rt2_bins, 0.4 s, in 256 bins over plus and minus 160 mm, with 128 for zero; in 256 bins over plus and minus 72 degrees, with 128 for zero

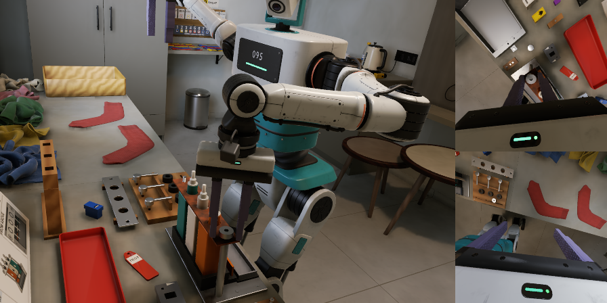R 330 -283 1194, 0 0 -100, 0 -100 0, 128. L 490 411 945, 0 0 -100, 82 -57 0, 37. Base. Camera 845 884 1362, -53 -75 -40, -84 54 10

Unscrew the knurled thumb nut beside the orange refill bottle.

0 128 128 128 128 128 128 0 128 128 128 128 128 128 255 128 128 128
